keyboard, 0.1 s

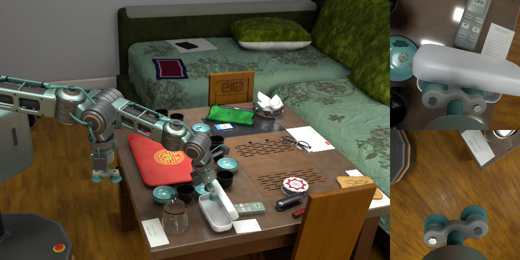R -208 704 1005, 4 100 4, 100 -4 -4, 40. L 90 877 1193, 29 95 7, 30 -2 -95, 40. Camera 967, 2 48 88, 100 -4 0

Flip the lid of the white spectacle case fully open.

L> f2 s1 l1
